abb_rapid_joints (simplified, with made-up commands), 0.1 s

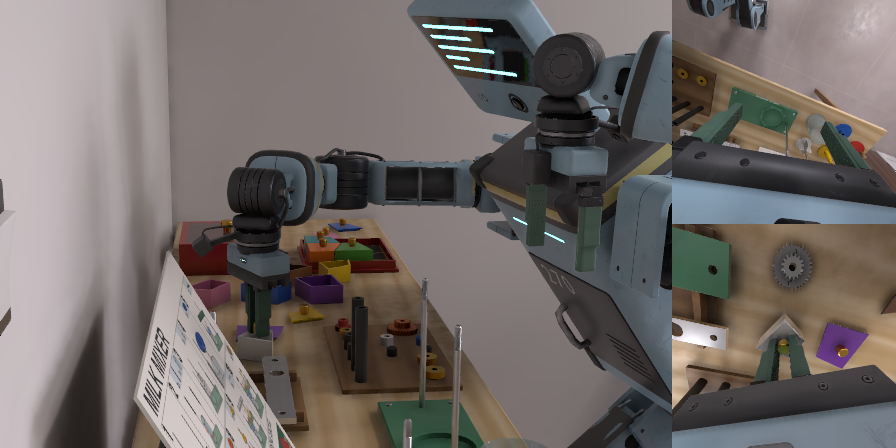R joints 127 12 -84 68 -91 97 38, 613 -58 49, 0 0 -100, 30 -95 0, 15. L joints 37 118 31 118 -49 103 -140, 346 366 258, 0 0 -100, 0 100 0, 110. Torso joints 274. Base. Camera 902 1390 537, -27 -94 -22, -96 27 1
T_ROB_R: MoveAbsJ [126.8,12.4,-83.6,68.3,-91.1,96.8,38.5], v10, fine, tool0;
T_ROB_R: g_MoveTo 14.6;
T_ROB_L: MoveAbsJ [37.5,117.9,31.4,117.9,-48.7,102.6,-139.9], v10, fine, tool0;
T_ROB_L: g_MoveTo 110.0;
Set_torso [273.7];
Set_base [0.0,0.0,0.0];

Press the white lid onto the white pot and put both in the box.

T_ROB_R: MoveAbsJ [128.6,14.7,-82.4,71.2,-89.6,99.0,42.8], v150, fine, tool0;
T_ROB_R: g_MoveTo 0.0;
T_ROB_L: MoveAbsJ [37.5,117.9,31.5,117.9,-48.6,102.6,-139.8], v10, fine, tool0;
Set_base [-0.1,-0.1,0.0];
